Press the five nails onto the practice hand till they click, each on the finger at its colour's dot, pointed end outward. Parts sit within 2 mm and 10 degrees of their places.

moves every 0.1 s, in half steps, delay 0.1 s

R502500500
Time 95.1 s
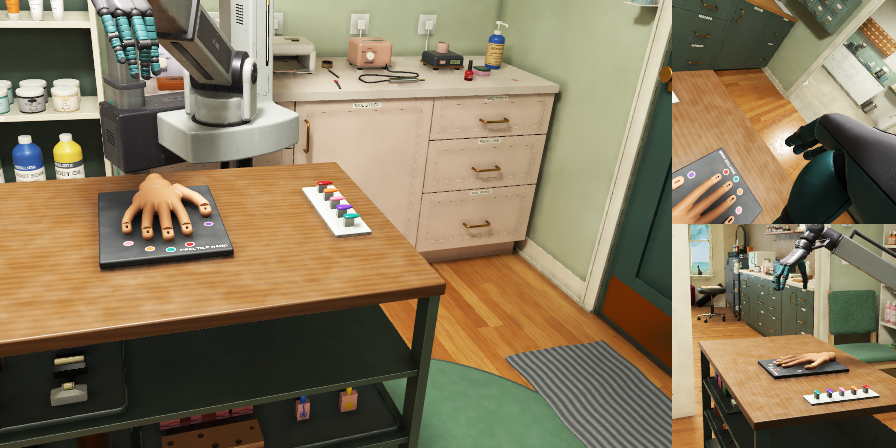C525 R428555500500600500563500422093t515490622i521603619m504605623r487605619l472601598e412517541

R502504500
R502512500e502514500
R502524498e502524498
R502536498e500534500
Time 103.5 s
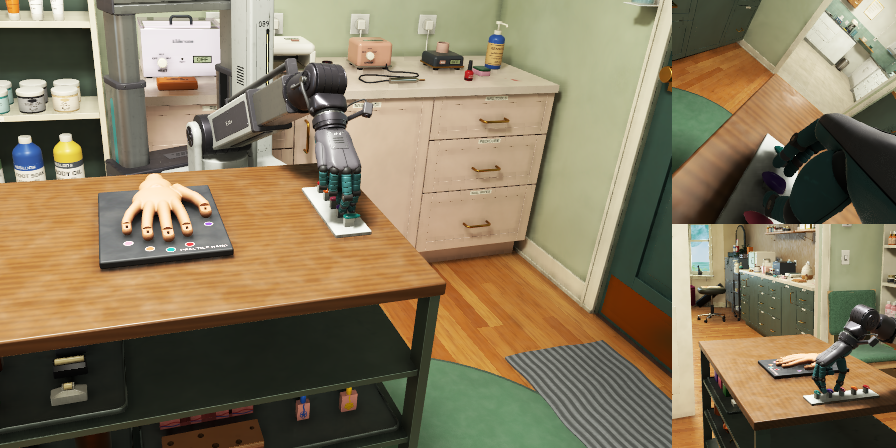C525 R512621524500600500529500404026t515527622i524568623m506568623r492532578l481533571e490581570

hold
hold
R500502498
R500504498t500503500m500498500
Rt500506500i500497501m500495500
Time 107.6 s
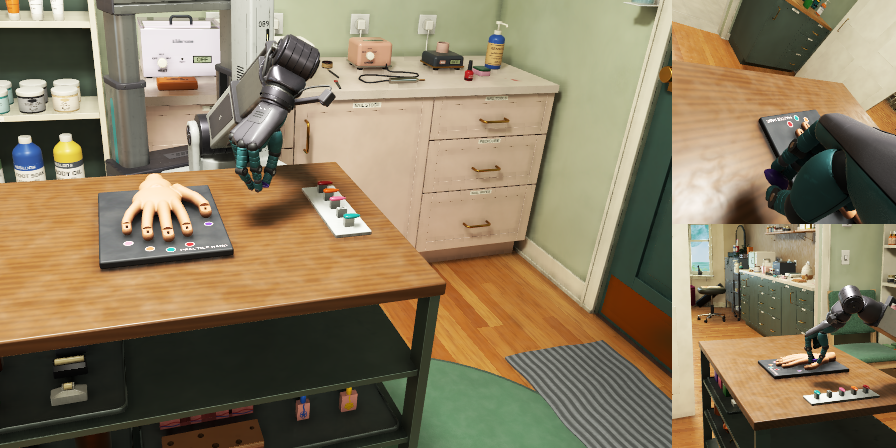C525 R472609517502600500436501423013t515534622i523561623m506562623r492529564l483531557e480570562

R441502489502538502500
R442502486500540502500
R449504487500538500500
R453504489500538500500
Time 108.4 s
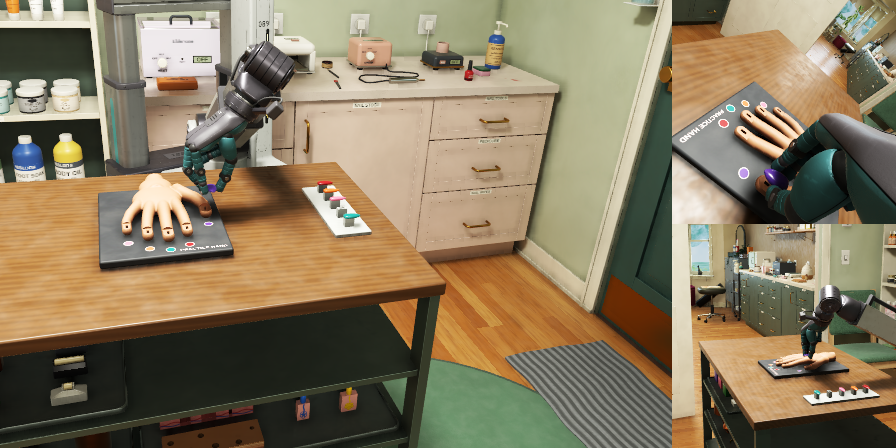C525 R452610513501600500405501467013t515534622i523561623m506562623r492529564l483531557e471571548

R496502499t500510496i500496499
hold
hold
hold
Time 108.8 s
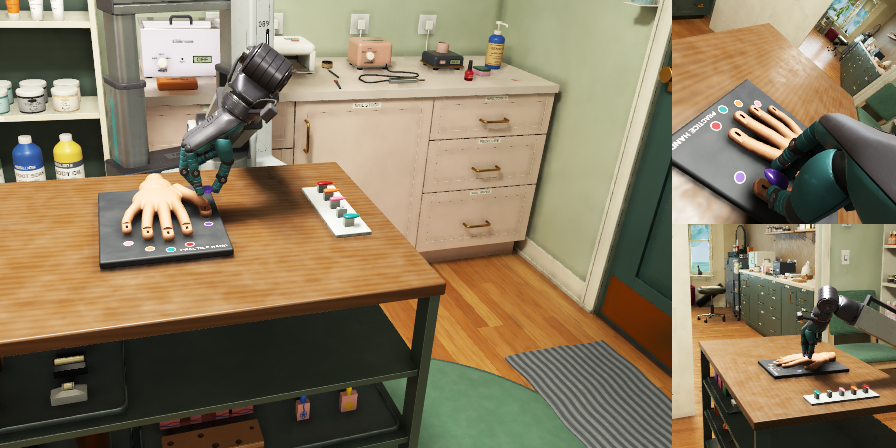C525 R451611513501600500405501470013t515534622i524561623m506562623r492529564l483531557e470571547

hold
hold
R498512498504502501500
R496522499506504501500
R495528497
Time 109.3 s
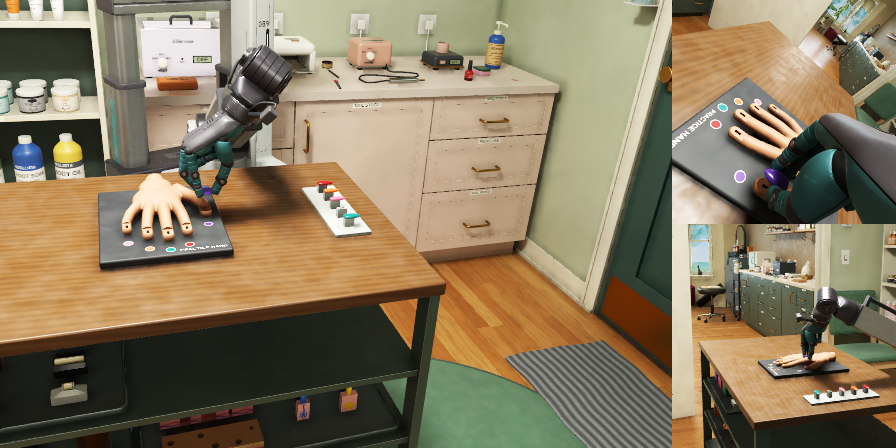C525 R451612513501600502404501471013t515534622i524561623m506562623r492529564l483531557e470572546

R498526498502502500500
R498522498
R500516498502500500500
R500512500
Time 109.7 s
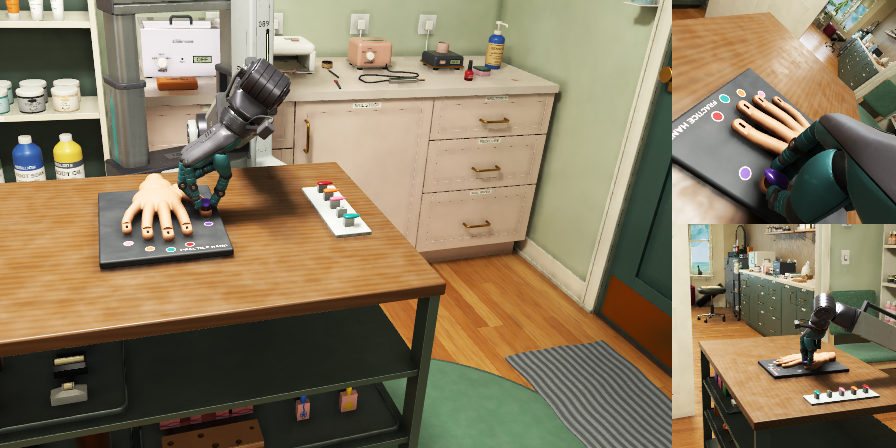C525 R450618513501600503404502472008t515537621i524560622m506560623r492529564l483531557e470577545

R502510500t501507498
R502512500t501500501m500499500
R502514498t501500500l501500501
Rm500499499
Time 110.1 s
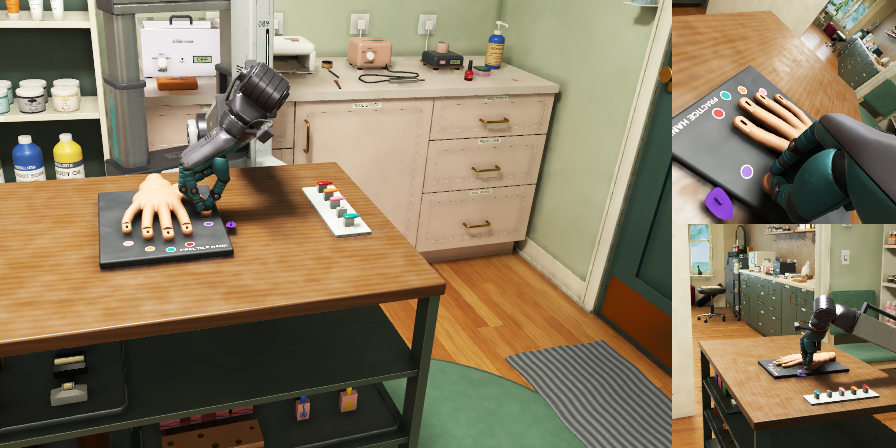C525 R450619513501600503404502472000t516543619i523558622m506557622r492529564l483531557e470578545

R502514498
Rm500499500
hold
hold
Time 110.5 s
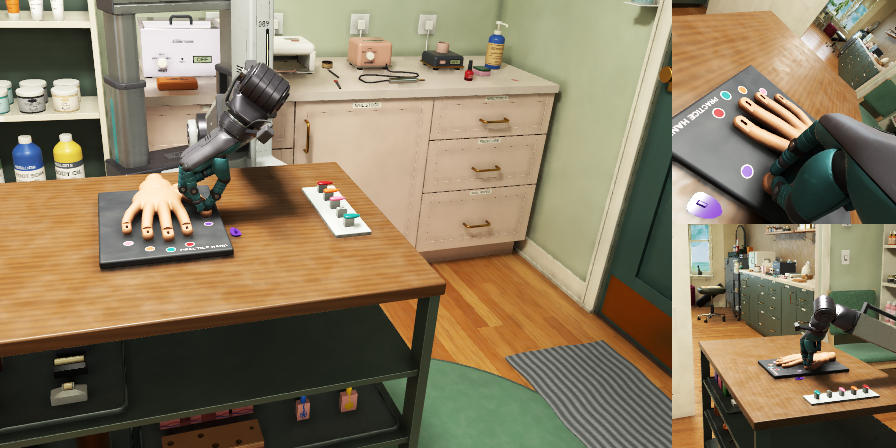C525 R450619513501600503404502472000t516543618i523557622m506557621r492529564l483531557e470578545

R502502498t500500501
R502490498500498500500t500496502i500503501m500502501r500500502l500500502
R504478497500488500500t500488503i500508501m500508501r500501506l500500509
R506470497500478500500t499483503i500511501m500512501r500500509l500501509
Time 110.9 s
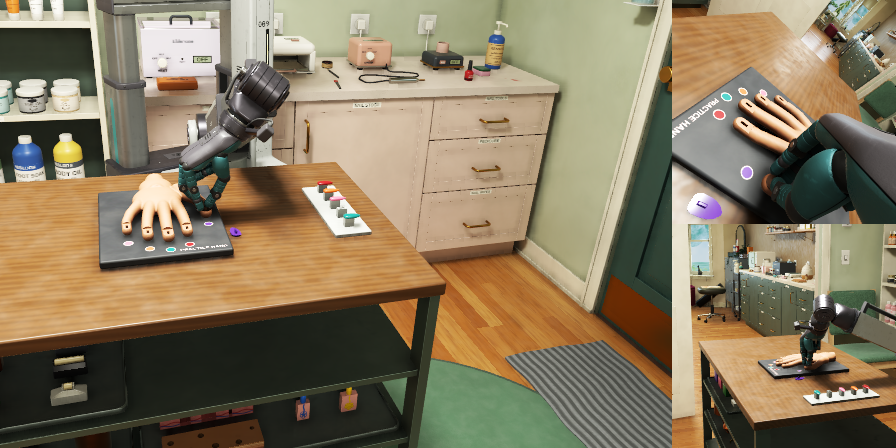C525 R450617513501600503404502471003t516541620i523559622m506558622r492529566l483531558e470577545

R509472496500470500500i500509501m500510501r499502510l500501510
R511476494500464500500i500506500
R513482493500466500500t500497500i500502499r500501503
R513488492500472500500r500501501l500501502
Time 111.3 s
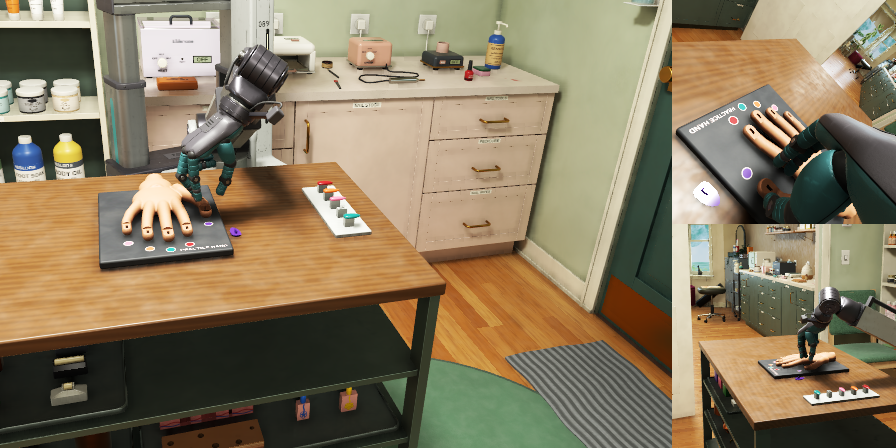C525 R452612512500600504414502449029t515526622i523570623m506569623r491531577l482532569e469572548

R509494494500484500500l500501502
hold
hold
hold
Rt500496501i500505501m500497499
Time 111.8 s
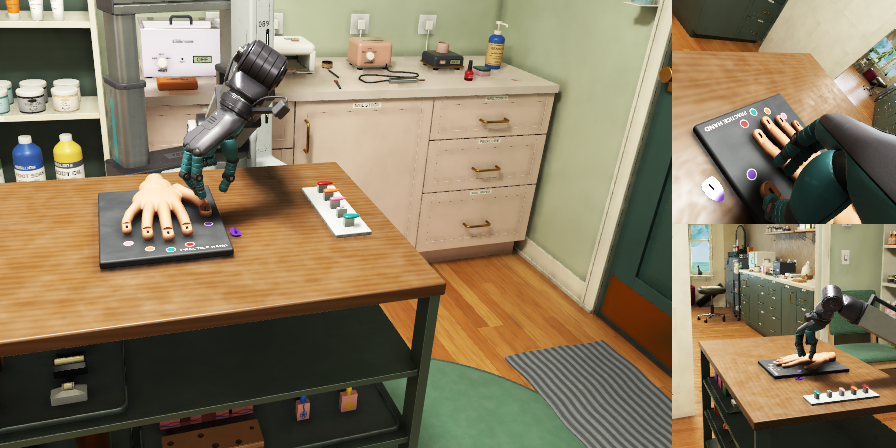C525 R453610511500600504419502441030t515525622i523570623m506570623r491532579l482532570e468571550

Rt500486502i498516500m499488493
Rt500474502i496526498m499478481
Rt500473500i493526496m500474472
Rt501480498i495518496m500482477
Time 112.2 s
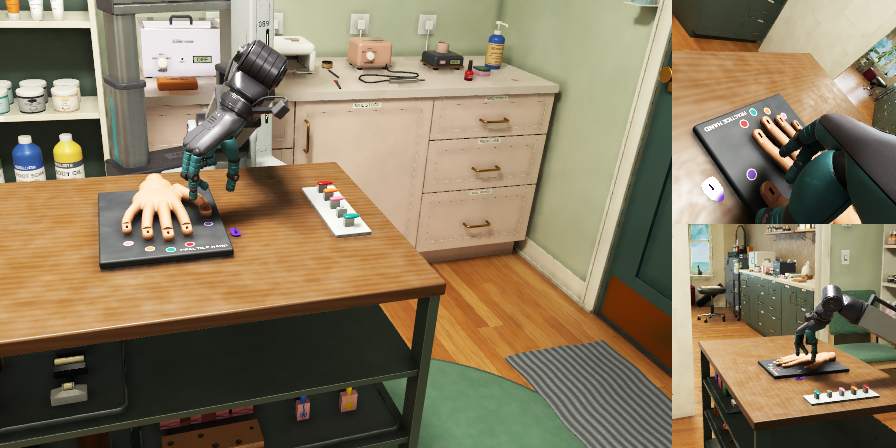C525 R453610511500600504419502441050t515506624i521591622m506552610r491532579l482532570e468571550

Rt501488498i498508498
Ri498503499m501495492
Rt500498499m501497494
R502500498500498500500t500501499i499499500
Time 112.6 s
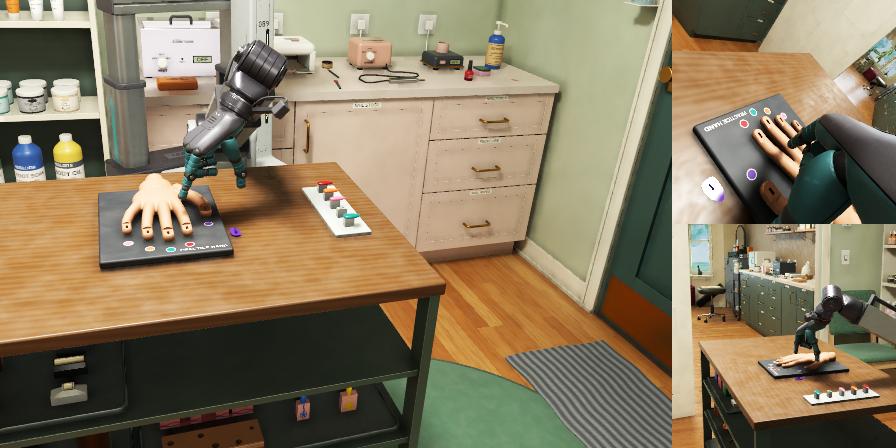C525 R453610511500600504419502441065t515490622i516603619m506537590r491532579l482532570e468571550

R504502497500488500500t500505500i500495502
R507502497498478500500t500508500i500492502
R509504494498470500500t500510500i500491502
R511508494498466500500t499510499i499492502
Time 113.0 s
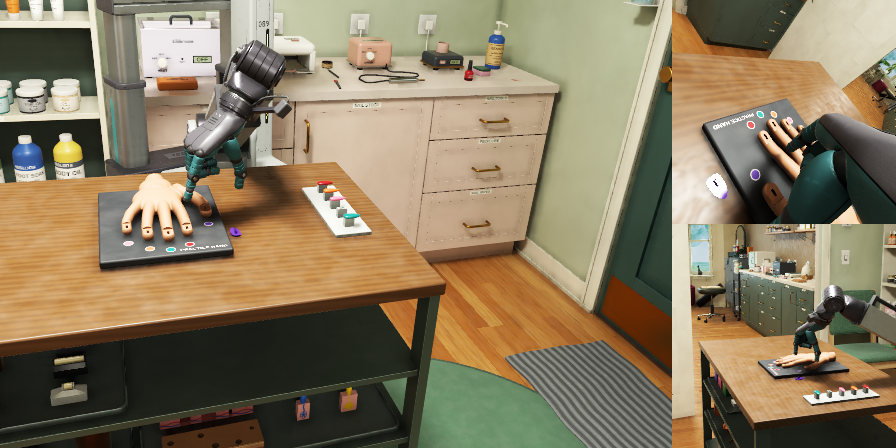C525 R454611510499600503426502432055t516497622i516597620m507536587r491532579l482532570e468571552

R513512492500464500500t499510493i499492496
R515514491500464500500t500511487i500491491
R513514492498464498500t501510487i501490485
R513516493498464498500t500505492i501490487
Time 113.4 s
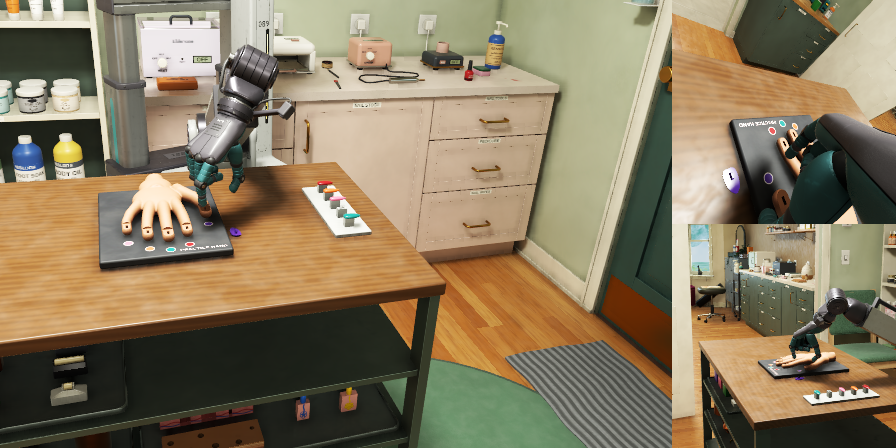C525 R457613509498600503447501415034t515511612i515585615m507536587r491532579l482532570e465573554

R511516494498464500500t501506496i501496493
R511516494498464500500t500503498i500499498
R511516492500464498500t500503499i500499500m500500498r500499498l500500499
R513516492500464498500i500500499m499500500r500500499l500500501
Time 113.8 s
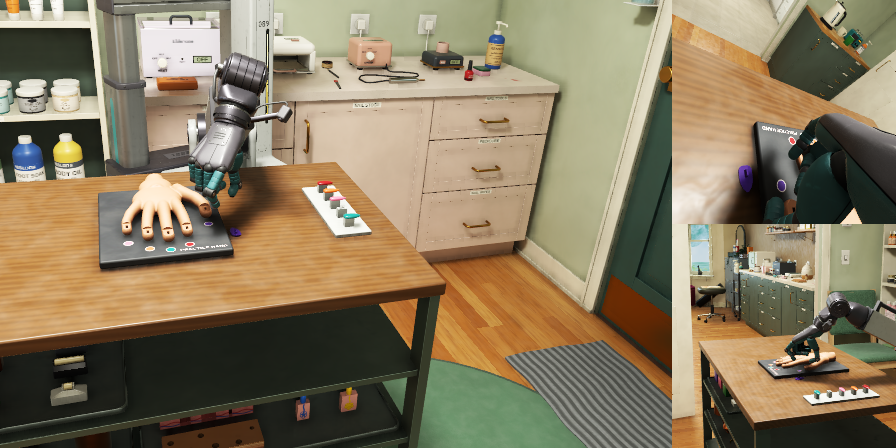C525 R459617508498600501472500404025t516518606i516579606m507536587r491532578l482532570e461577557

R511518494500464498500t500501500l500500501
R509518494500464498500t501505499i501496499m500499498r500499498l501500499
R509516494498464498500t501500500i500499500m501500500r500499500l501500500
R509516494498464498500t500502499i500496499m500500499r500499498l501500499
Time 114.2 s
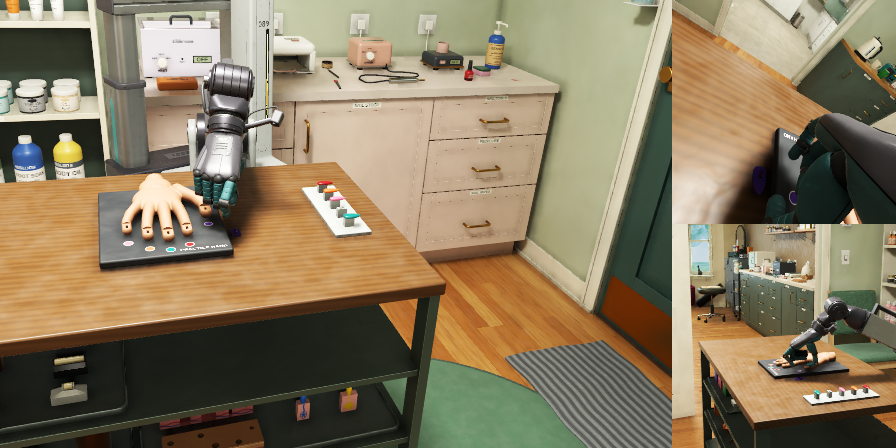C525 R462621506499600500503500400020t517521606i517576605m506536585r491531577l482532569e455581556

R507518495500464498500t500499500i500501500m500501501r500500501l500500501
R506516497500464498500t500499500
R504512497500468500500
R502510498500474500500m500500501
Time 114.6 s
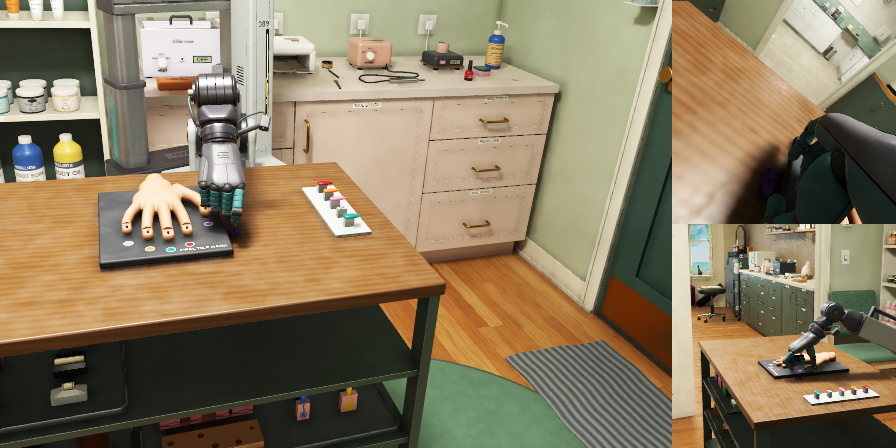C525 R463624505500600499526499403022t516520606i517577605m506536586r491531578l482532570e450583555

R502508498502480498500
R502504500502488498500
R502502500500494500500
hold
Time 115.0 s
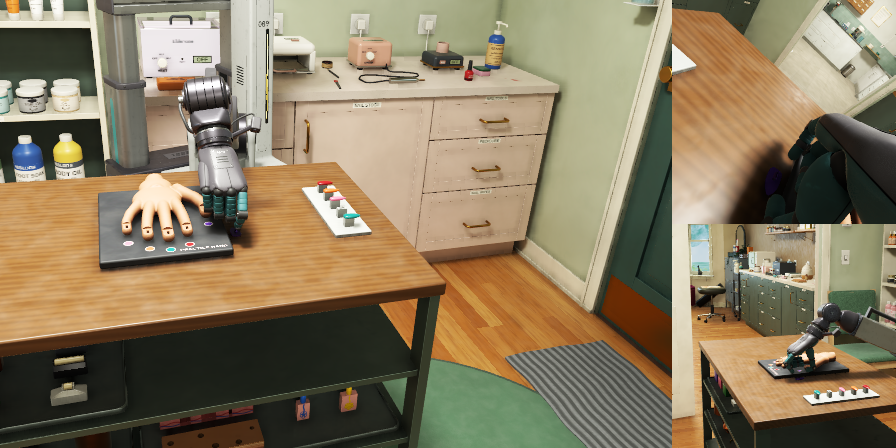C525 R463625505500600500539500408022t516519606i517577605m506536587r491531578l482532570e447584553

hold
R502510498504500501500
R502520498506498501500
R502522498504498501500
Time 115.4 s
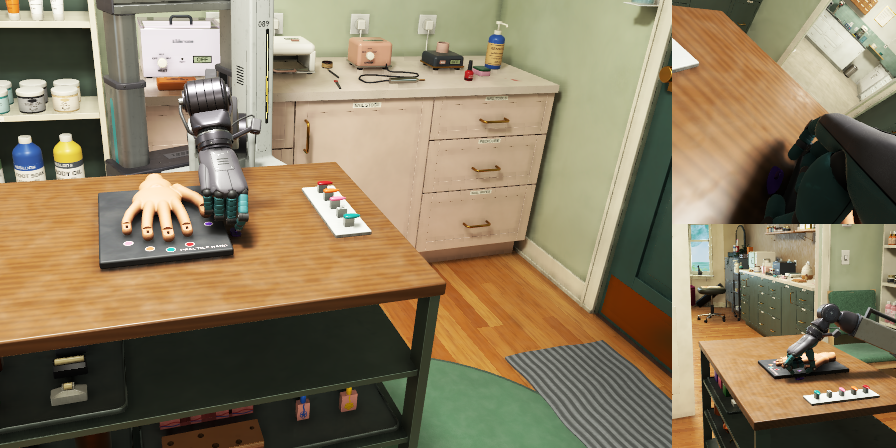C525 R463626505500600501539501408022t516519606i517577605m506536587r491531578l482532570e447585552

R502518500
R502512500
R502508500
R500506500
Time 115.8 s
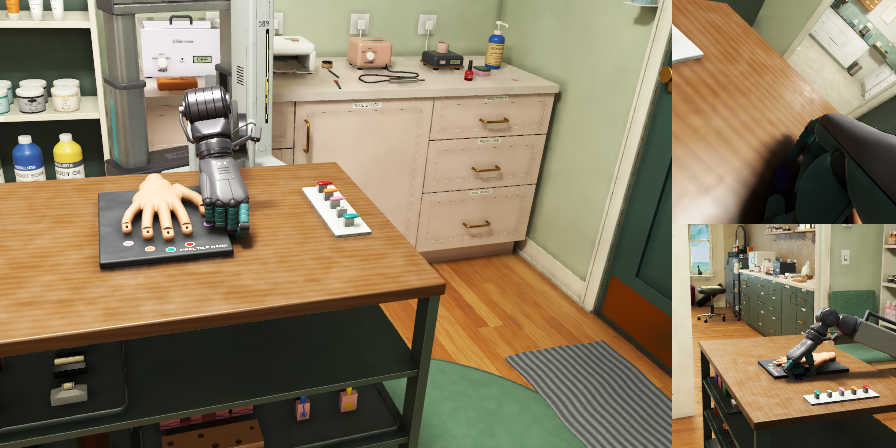C525 R463630505499600503540503408022t516519606i517577605m506536587r491531578l482532570e447588551

R500504498
R500502498
Rt500501499i500499500
R502502500t500504498i500495500
hold
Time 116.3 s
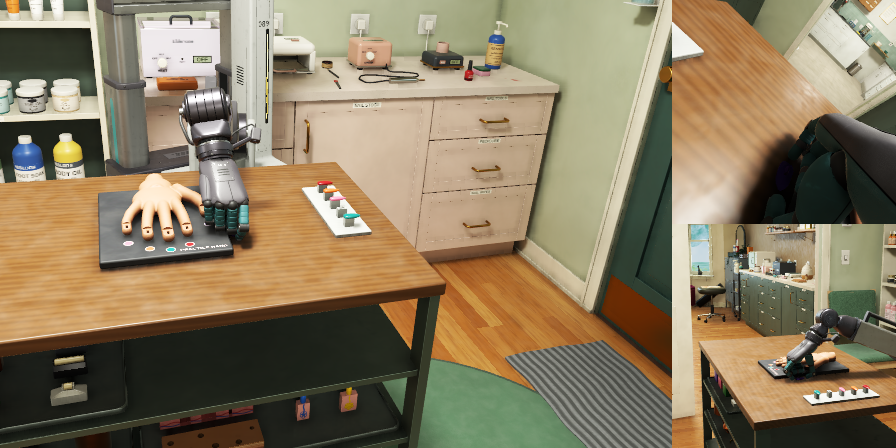C525 R463630505499600502540502408020t517521605i517576605m506536587r491531578l482532570e447589551

Rt501504499
Rt501505500i501496501
Ri501496500
Ri500496500
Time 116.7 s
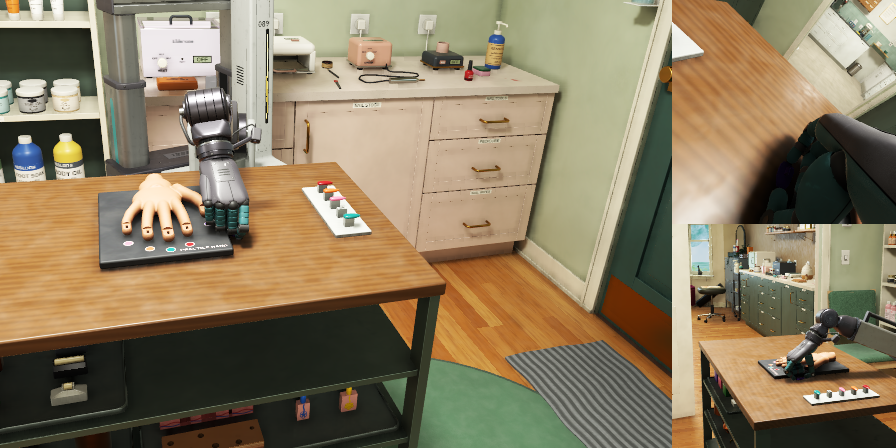C525 R463630505499600502540502408013t517526604i517571605m506536587r491531578l482532570e447589551

Rt500502500i500495500
Rt500498499i500499500r500500499
Rt500501499i501497499m500499497r500499497l501500498
Rt500502498m500498496r500499496l502499496
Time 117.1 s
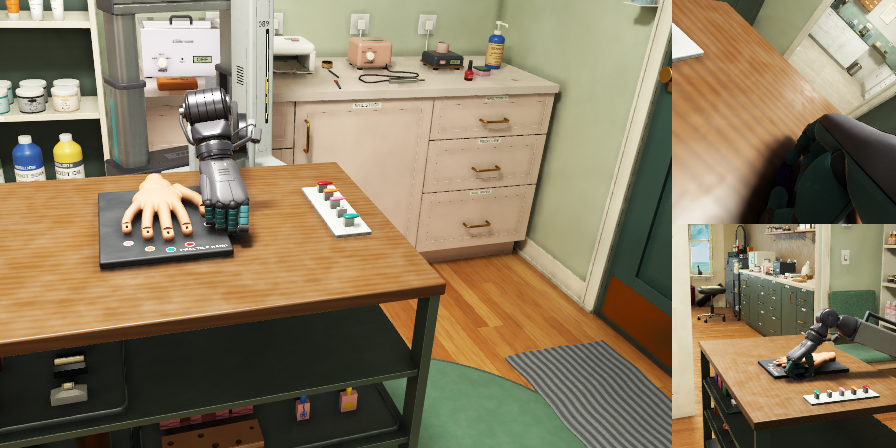C525 R463630505499600502540502408012t517525604i518569605m506536586r491531578l482532570e447589551

R500498500t500504499i500496499m500498496r500499496
R502494500t500504499i500496499m500498496r500499496l502499496
R502490500m500498496r500499496l501499496
R504490499t500504499i500496499m500499496r500499496
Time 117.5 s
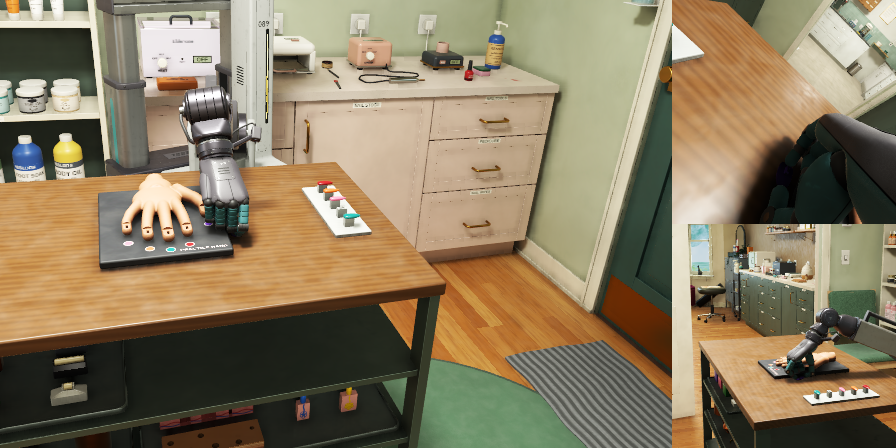C525 R463630505499600502540503408008t517527604i518567605m506534581r492530574l483531565e447588551

R504492499i501496499m500499496r500499496l501500497
Ri501495498m500499496r500499496
Rm500499496r500499496
Rl500501499
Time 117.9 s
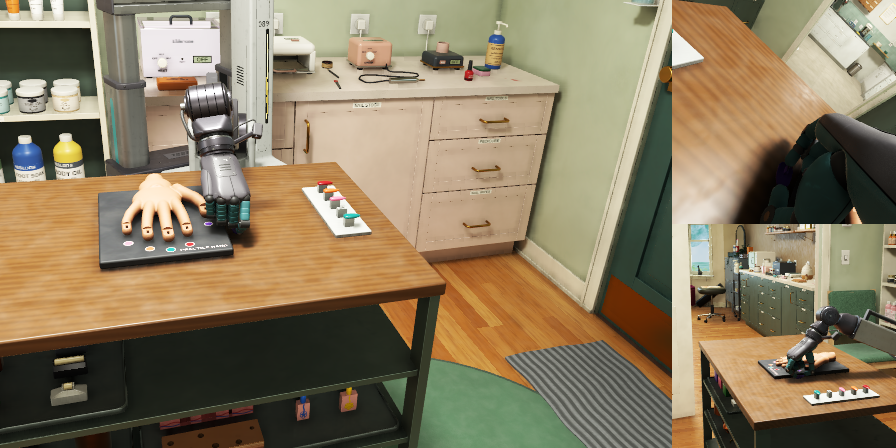C525 R464628505499600502540503408007t517528604i518567605m507532576r492528569l484530561e448587551

R500500500500502500500
R502500500500512500500m500501498r500500497l500501499
R506498501500522500500
R513496502500530500500
R515496503500536500500
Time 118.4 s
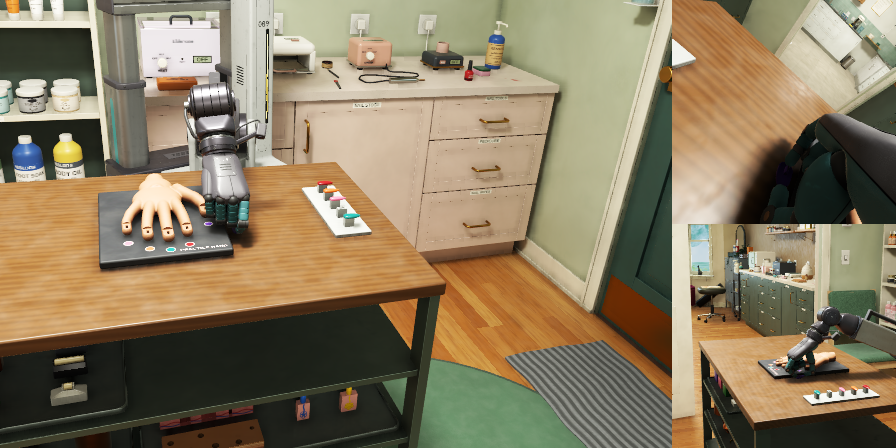C525 R464628506500600503532503405007t517528604i518567605m507532573r492528567l483531559e450587553

R517498505500538500500
R520500506500538500500
R520500506500538500500
R520500506500538500500
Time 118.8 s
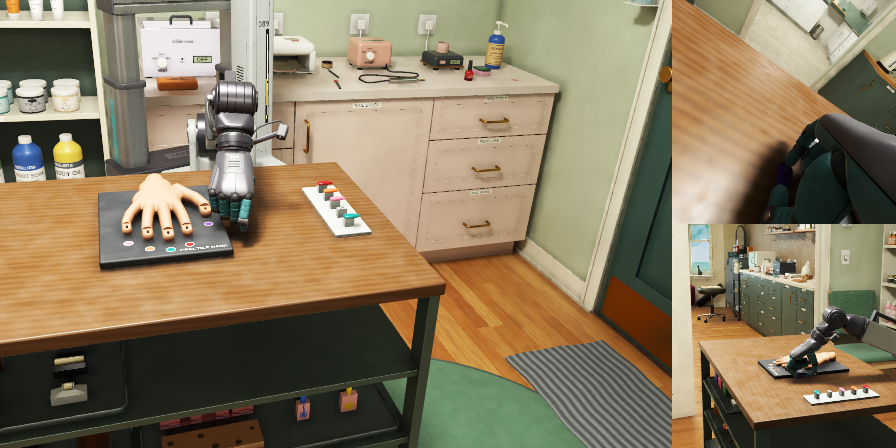C525 R468627507501600503505503400007t517528604i518567605m507533573r492528567l483531559e458586556

R520500506500538502500
R519502505500538502500
R519502505500538500500
R518502507500538500500
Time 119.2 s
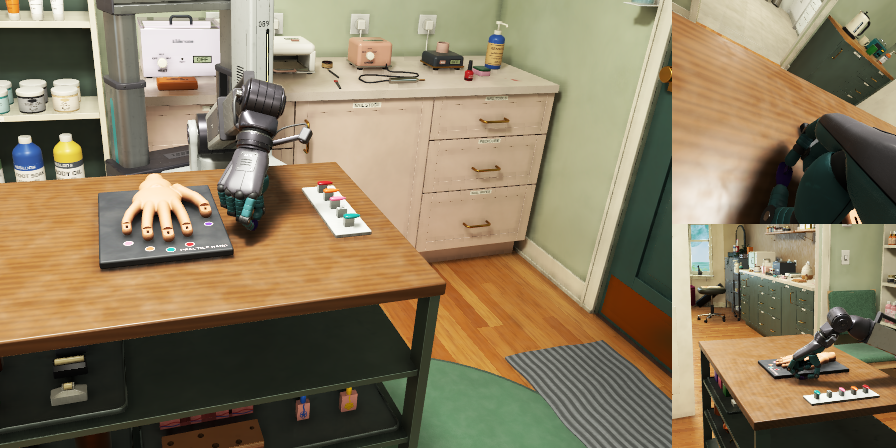C525 R472627508501600502476503403007t517528604i518567605m507533573r492528567l483531559e468586557

R518504507500536500500
R519504505500536500500
R517504505500538502500
R517504505502538502500
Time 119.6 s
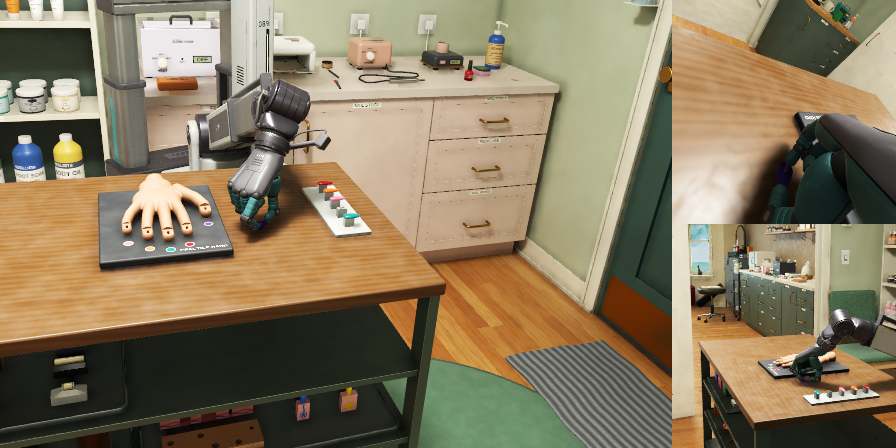C525 R476628510502600501447502415007t517528604i518567605m507533573r492528567l483531559e480587557

R515506505502538500500
R515508503500536500500
R511508502500532500500
R508506500500528500500
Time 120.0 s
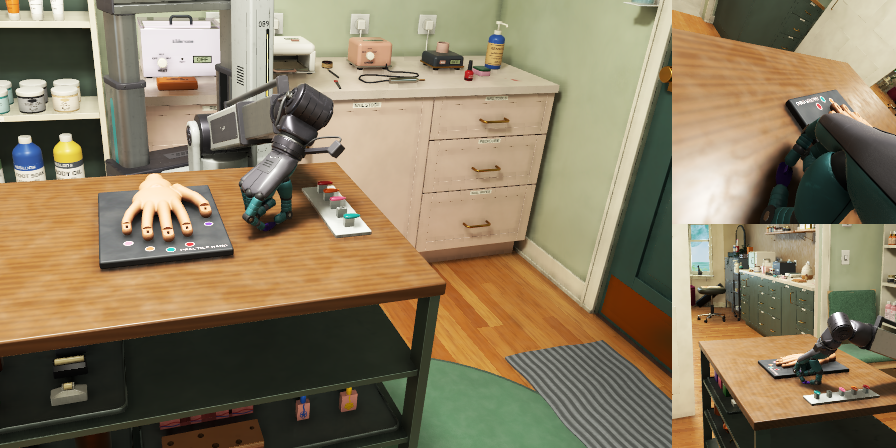C525 R479629511502600501425502434007t517528604i518567605m507533573r492528567l483531559e488587553

R504504501502520500500
R502504500502514500500t500502499i501496498r500501499
R502504500t500501500i500499500r500500499
Rt500499500i500500501r500499500
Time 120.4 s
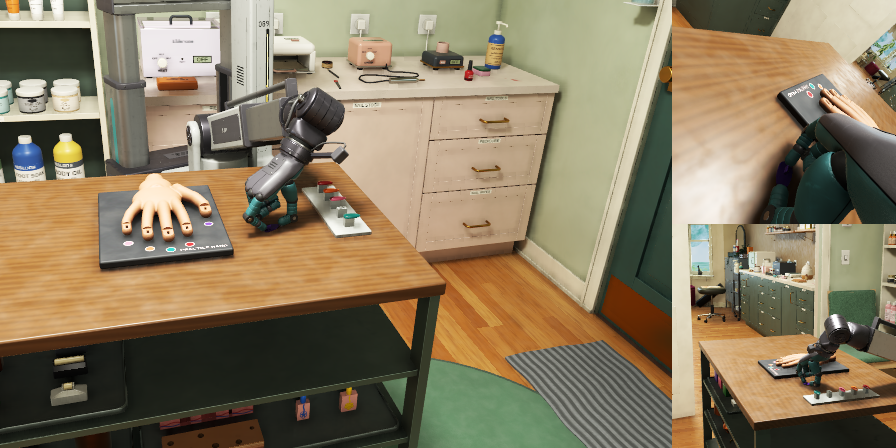C525 R480630511502600501417502444007t518528604i518567605m507533573r492528567l483531559e491588551

Ri500501500r500499500
Rt500498500
Ri500502500
Rt499497500i499504500
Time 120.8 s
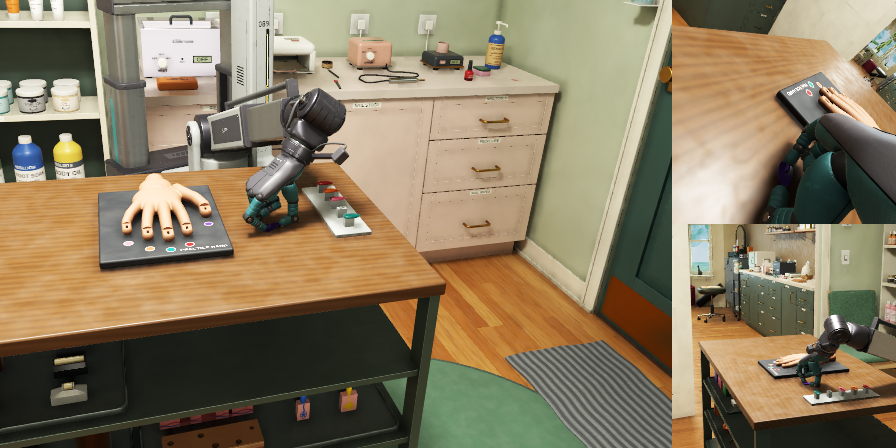C525 R480630512502600501417502445009t518527604i518568604m507533573r492528567l483531559e491588551

Rt499494502i498508501m500501504r500501502l500500502
Ri498508501m500502508r500500503l499500508
Rt500497501i500504500m500502510r499502506l499500506
Ri500501500m500502508r499502505l500500503
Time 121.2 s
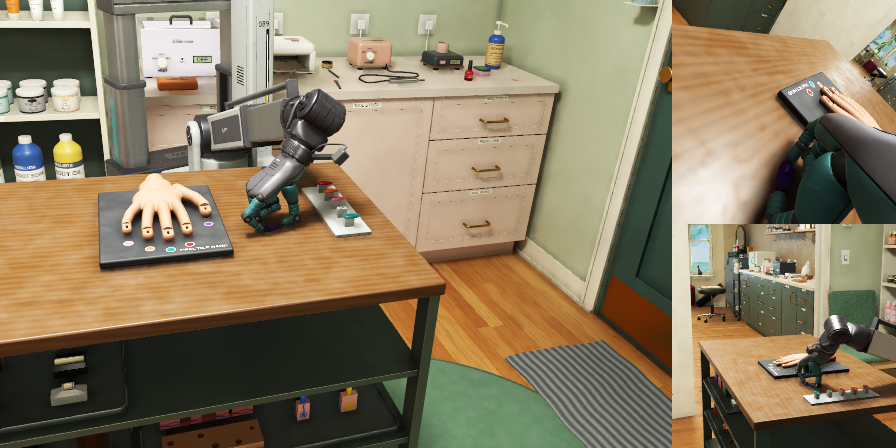C525 R480630512502600501417503445018t517521605i517575605m507534577r492528569l483531561e491588551

Rm500502506r499501504l500500505
Ri500499500r500501503l500501506
R500494498r500501503
R500484498
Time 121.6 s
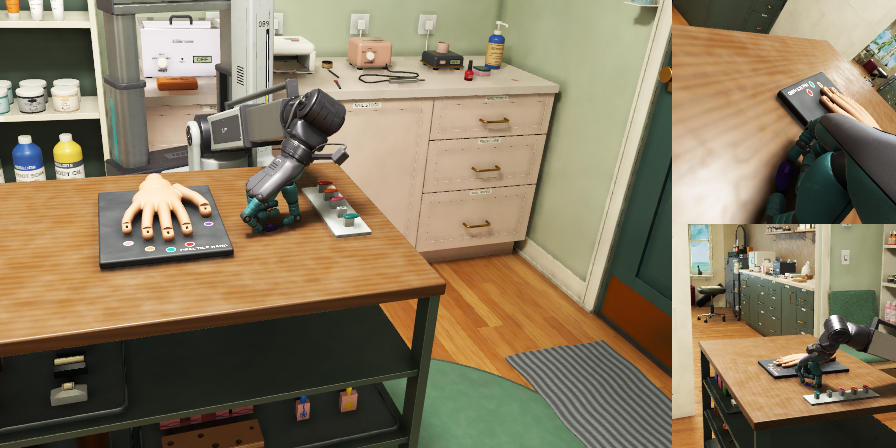C525 R480630512502600501417503445021t517521605i517576605m507536586r491530576l482531568e491588551

R500478500500490500500m500500501r500501501
R500476500500480500500t500502499i500498500
R500484500498476498500t500505499i500495500
R500494500495474497500
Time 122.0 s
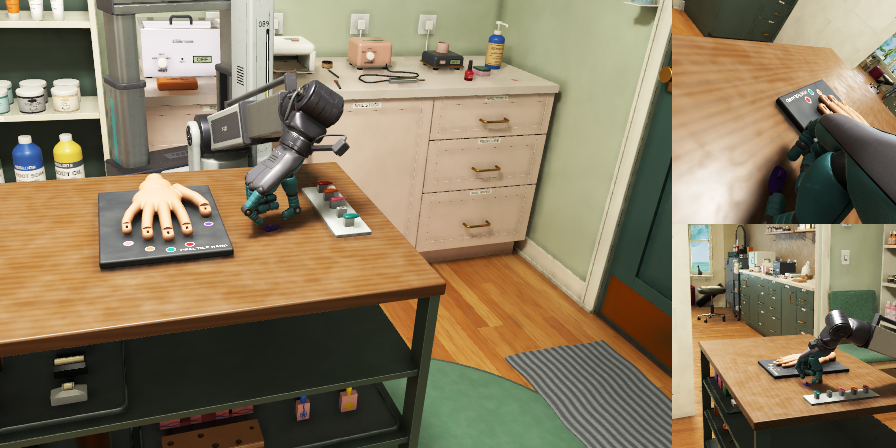C525 R480626512502600501421503439020t517521605i517575605m507536587r491531578l482532570e489584552

R500498500493470495500t500501500i500499500
R498496500493466493500t500502499i500498499m500499498r500499498l501500499
R498496500492464491500t500499500i500499500m499500500r500500499l500500501
R498496500492464491500i500499500
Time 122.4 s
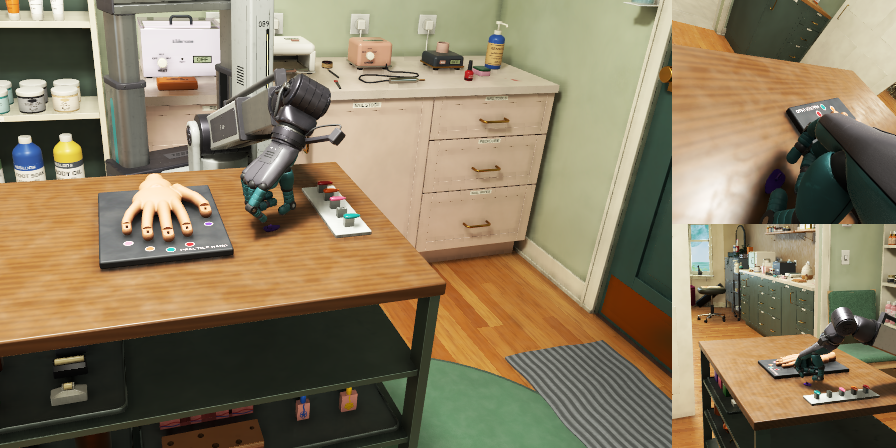C525 R480625511506600498437502423014t517525604i517572605m507536586r492531578l482532570e483584558

R498498500492464491500t500502499i500497499m500500499r500500499l501500500
R498496498494464491500t500501500i500499500m500501501r499500500l501501500
R497496496496464489500t500502500i500498500m501500500r500500499
R497496496496464489500t501500501i500500501m500501501r500500501
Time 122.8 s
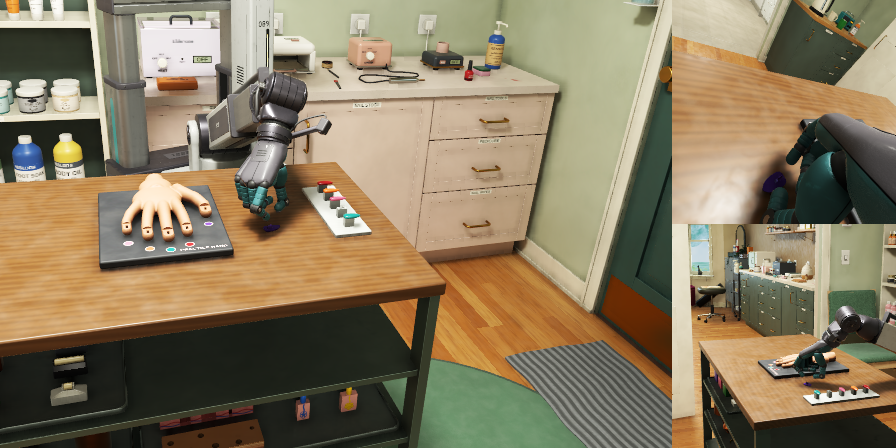C525 R480624511513599496460501408012t517526604i517569604m506536586r491531578l482532570e474584562

R497498496496464489500l500500501
R497500496498464488500
R497502496498464490500r500500499
R497504494498464490500r500500499
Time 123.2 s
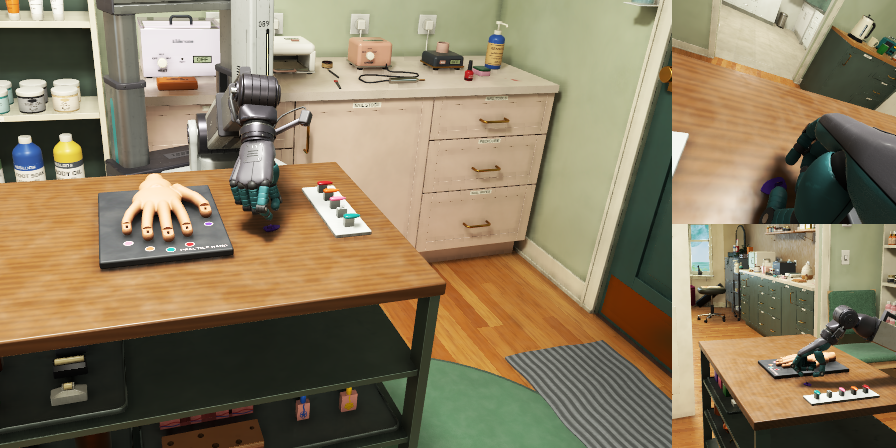C525 R479623511523597499490501401012t518526605i517569605m506537587r491531579l482532571e461585562

R497506494500464488500
R497506496502462487500
R497504496502462489500
R497504496502464489500
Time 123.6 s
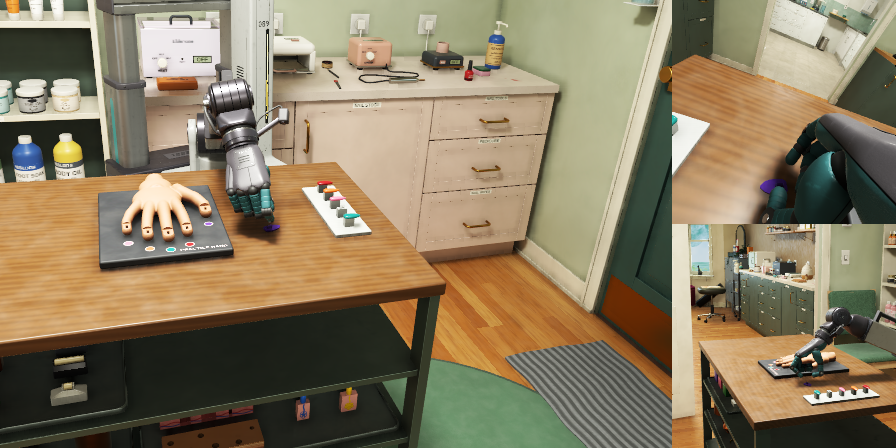C525 R479624510530595505515500401012t518526605i517569605m506537587r491531578l481532571e454587558

R499506496504464489500
R499506496504464489500
R499504496504468491500
R499504496505474493500
